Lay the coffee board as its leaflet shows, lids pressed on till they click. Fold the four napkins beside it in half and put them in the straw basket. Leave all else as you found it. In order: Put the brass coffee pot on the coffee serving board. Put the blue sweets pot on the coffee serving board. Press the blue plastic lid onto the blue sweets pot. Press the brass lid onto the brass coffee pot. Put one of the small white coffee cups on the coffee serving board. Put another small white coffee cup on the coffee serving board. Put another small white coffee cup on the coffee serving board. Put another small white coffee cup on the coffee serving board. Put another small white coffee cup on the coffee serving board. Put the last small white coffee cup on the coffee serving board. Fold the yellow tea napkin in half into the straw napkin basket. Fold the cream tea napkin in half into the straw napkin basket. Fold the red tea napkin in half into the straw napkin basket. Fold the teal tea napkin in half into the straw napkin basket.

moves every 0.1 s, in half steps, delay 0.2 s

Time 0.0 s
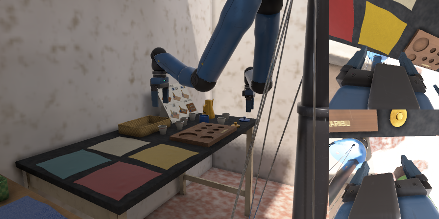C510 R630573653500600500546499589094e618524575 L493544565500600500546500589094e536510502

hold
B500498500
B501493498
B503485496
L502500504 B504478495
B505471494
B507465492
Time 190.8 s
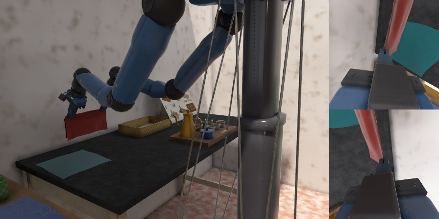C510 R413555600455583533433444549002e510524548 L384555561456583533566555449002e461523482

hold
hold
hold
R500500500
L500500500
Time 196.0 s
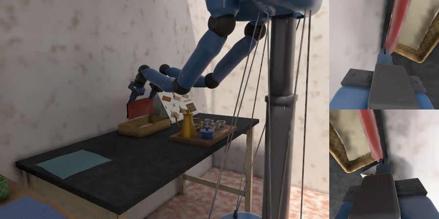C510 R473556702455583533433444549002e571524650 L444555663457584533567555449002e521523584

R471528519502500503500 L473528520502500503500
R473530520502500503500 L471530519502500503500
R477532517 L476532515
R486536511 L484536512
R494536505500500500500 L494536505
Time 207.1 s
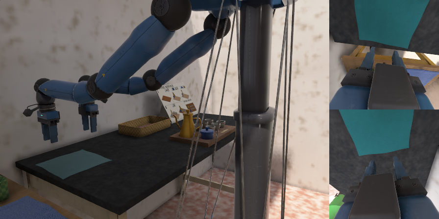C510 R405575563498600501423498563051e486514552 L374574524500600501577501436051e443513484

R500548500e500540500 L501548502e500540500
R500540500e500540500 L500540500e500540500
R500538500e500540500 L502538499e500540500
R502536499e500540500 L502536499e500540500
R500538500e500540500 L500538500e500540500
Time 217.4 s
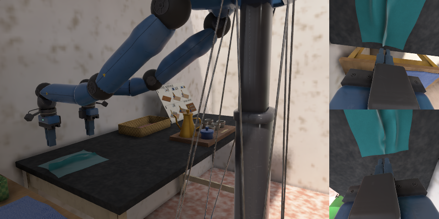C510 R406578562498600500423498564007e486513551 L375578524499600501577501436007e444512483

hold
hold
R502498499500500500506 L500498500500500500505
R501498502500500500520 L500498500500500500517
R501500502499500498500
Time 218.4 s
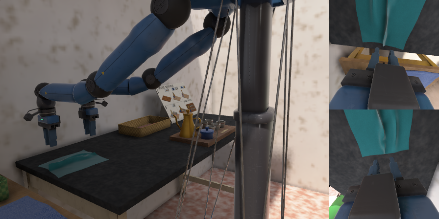C510 R406578562499600500424500565033e485512551 L374578524500600500577500436029e443510484

hold
hold
R500502500
R500508500e497504499 L500508500e500508500
R500520500e497518499 L500522500e500522500
R500536500e498532501 L500536500e500536500
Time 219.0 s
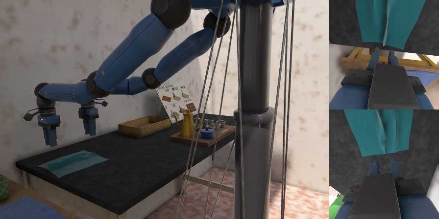C510 R406579562499600500424500565033e485511552 L374578524500600500577500436029e443510484

R500546500e497538499 L500546500e500540500
R500548500e497538499 L500548500e500538500
R500542500e498536501 L500540500e500538500
R500536500e498538501 L500536500e500538500
R502534499e500540500 L500536500e500540500
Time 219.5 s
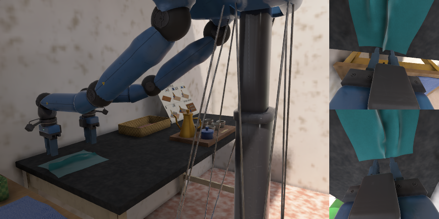C510 R406590562500600500424500565033e485519552 L374590524500600500577500436029e442519484

R503538501e500540500 L500538500e500540500
R501540502e500538500 L500538500e500540500
R500538500e497538499 L500536500e500542500
R500534500e499540498 L500536500e502542499
R502528499e500540500 L502530499e502544499
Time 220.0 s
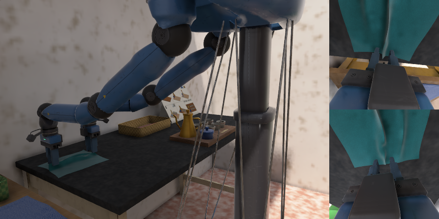C510 R406601562500600500424500565033e485530552 L374601524500600500577500436029e442529484

R502516499e500530500 L502514499e502532499
hold
hold
hold
L500502500
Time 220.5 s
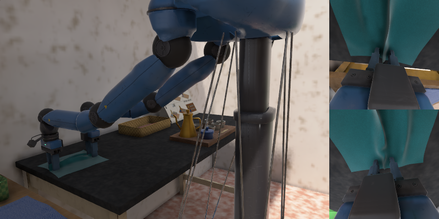C510 R406605562499600500424500565033e485539552 L374605524500600500577500436029e443538484

R500502500500500500490 L500502500500500500490
R500502500500500500490 L500500500500500500490
R500500500500500500490 L500498500500500500490
L500496500
hold
L500498500500500500504
R502500499500500500490 L500500500500500500496
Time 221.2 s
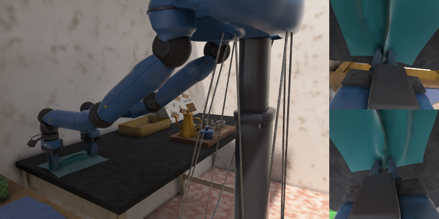C510 R406605562499600500424500565023e485539552 L374605524500600500577500436019e443538484

R502500499500500500490
R500500500500500500490
hold
R500500500500500500503
R500500500500500500488 L500498500500500500493
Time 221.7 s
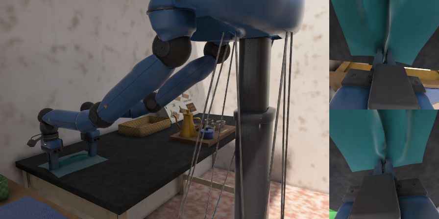C510 R406605562500600500424500565012e485539551 L374605524500600500577500436015e443538484

L500498500500500500493
hold
hold
hold
hold
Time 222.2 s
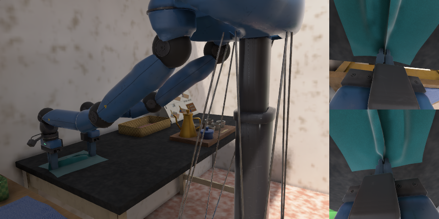C510 R406605562500600500424500565002e485539552 L374605524500600500577500436006e443538484

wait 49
R500492500e498490501 L502490499e502494499
R500476500e498474501 L502476499e502478499
R500462500e500460500 L500462500e500462500
R502450499e500458500 L502452499e500458500
R502446499e500458500 L502446499e502460499
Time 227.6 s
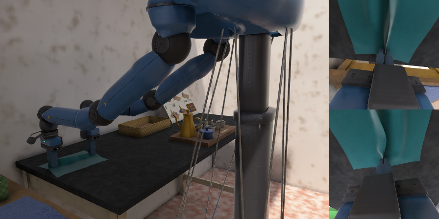C510 R406602562500600500424500565002e485536552 L374601524500600500577500436006e443536484

R502450499e500458500 L500450500e500460500
R500458500e500458500 L500458500e500458500
R500460500e500458500 L500460500e500458500
R500460500e498458501 L500460500e500460500
R500460500e500460500 L500460500e500460500
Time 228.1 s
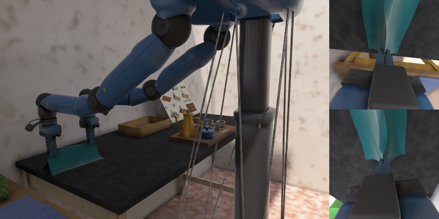C510 R406589562500600500424500565002e485525551 L374588524500600500577500436006e443524484

R502460499e500460500 L502460499e500460500
R502464499e498456501 L501464502e500458500
R500478500e498462501 L501478502e498464501
R500492500
hold
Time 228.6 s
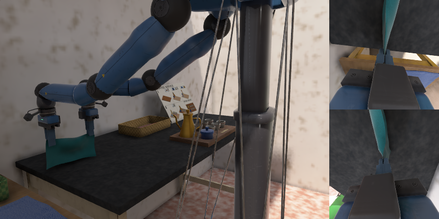C510 R406578562500600500424500565002e485513551 L374577524500600500577500436006e443513484

hold
hold
hold
hold
hold
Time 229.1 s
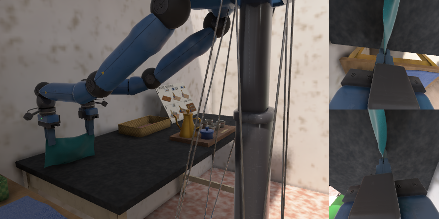C510 R406578562500600500424500565002e485511551 L374577524500600500577500436006e443510484

hold
hold
hold
hold
hold
hold
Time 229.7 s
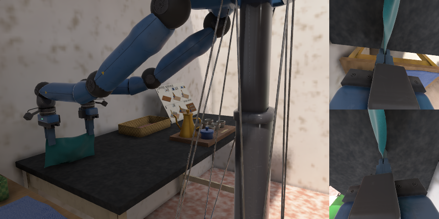C510 R406578562500600500424500565002e485511551 L374577524500600500577500436006e443510484

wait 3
R499494503501498502500 L500494500502500504500
R498486508505498504500 L500486504505498504500
R496476514507498510500 L500478509506496508500
R493466517511496512500 L499470514509496513500
R493464522513496516500 L500468516513496516500
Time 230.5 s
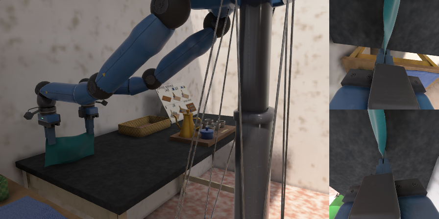C510 R405577563498600501423498564002e486512551 L374576525498600502577502436006e444512483

R493462524514496518500 L500464518513496516500
R491464530513494516500 L498466522513496516500
R488466536513492516500 L497468529511494517500
R484470542511492517500 L496470536511492517500
R485474549511492517500 L497472540511492517500
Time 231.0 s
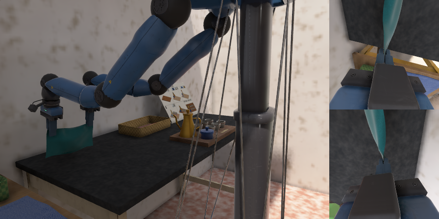C510 R403567569483598512422479559002e492519551 L373567530484598513578520441006e450520481

R486476550511492517500 L497474542511492517500
R485476549509492518500 L496474543511492517500
R485476549509492518500 L496474543511492517500
R485476549511492517500 L497476542511492517500
R484476547510492515500 L497476542508492516500
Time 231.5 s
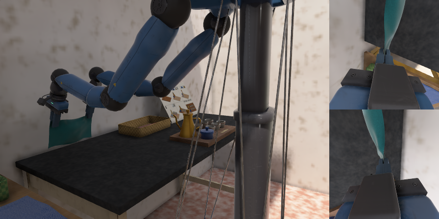C510 R399560582467592520423461550002e495522555 L372560541467592521577539450006e455523483

R486476546509494513500 L497478538508492514500
R491482534507494512500 L497484529508494511500
R495490521505496509500 L499490519506496508500
R498496508
R498498501
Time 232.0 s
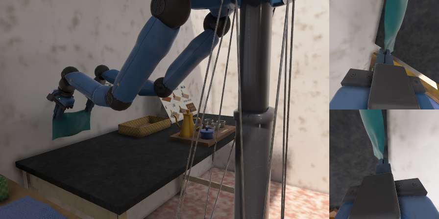C510 R395554595453585525426447541002e497523559 L372554551453585526574553459006e459523486

hold
hold
hold
hold
hold
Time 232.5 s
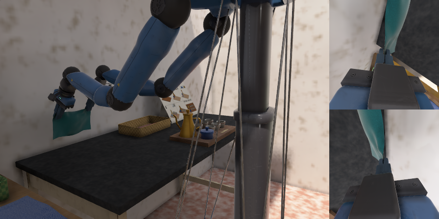C510 R395553596452584526426446540002e498523559 L371553552452584526574555461006e459523486

B500496499
L500498500 B499490498
B499481497
B499473495
B498466494
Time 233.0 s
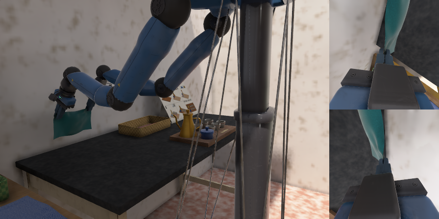C510 R396553597452584526426446540002e499523561 L372553554452584527574555461006e460523488

B497460492
L504498503 B497454491
B497450491
B497446490
B497442489
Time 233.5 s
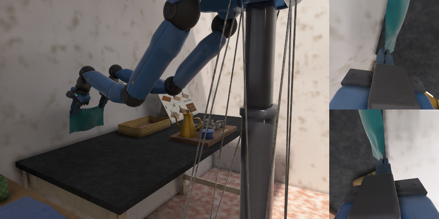C510 R410553618453584527427446542002e511523579 L385553576453584528573555459006e471523508

B497440489
B496439489
B496439488
B496440488
B496443489
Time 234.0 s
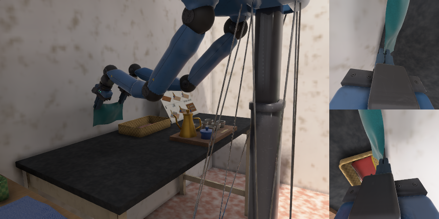C510 R433553652454584529429446545002e533523608 L406553610454584529571555456006e489523538

B497446490
B497449490
B497454491
B498460492
B498466494
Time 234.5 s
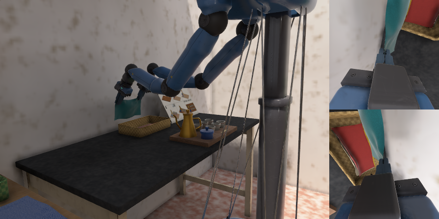C510 R457553683455584531431446548002e555523635 L429553643455584531569555453006e508523567

B498473495
B499480496
B500488498
hold
hold
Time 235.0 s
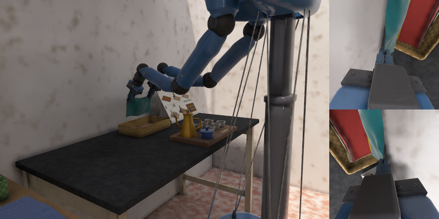C510 R471553700456584532432446550002e568523650 L442553661456584532568555451006e519523583

hold
hold
hold
hold
B500500500
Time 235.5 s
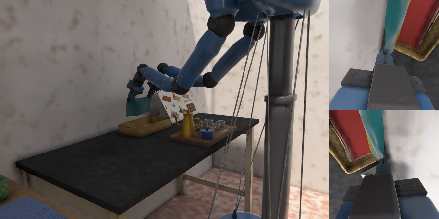C510 R471553700456584532432446549002e568523650 L442553660456584533568555451006e520523584

hold
hold
hold
hold
hold
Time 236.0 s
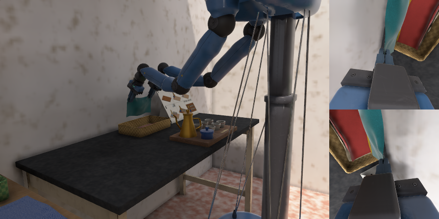C510 R471553701456584532432446550002e568523651 L442553661456584533568555451006e520523584

hold
hold
R497504502 L497504502
R493510507 L495512506
R490520517501502502500 L491522514501500502500
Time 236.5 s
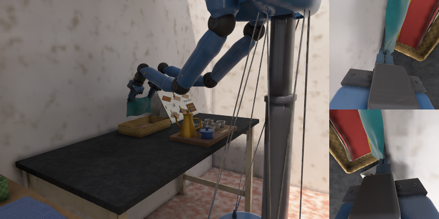C510 R471553701456584532432446550002e568523650 L442553661456584532568555451006e520523584

R486528525502502503500 L488530521502502503500
R484532529502502503500 L486532525
R484534526502502503500 L485534523501502502500
R487536519 L486536522
R492538513 L487536519502500503500
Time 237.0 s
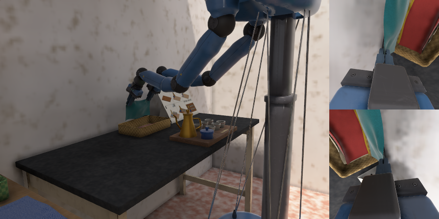C510 R468560706455583533434444550002e566521653 L439560665455583534567556451006e518521586

R499538506500500500500 L492538513501500502500
R503536498499500498500 L496536505
R511532492498500497500 L502536499499500498500
R516528488498500497500 L506534495498500497500
R518526484496502495500 L513528491498502497500
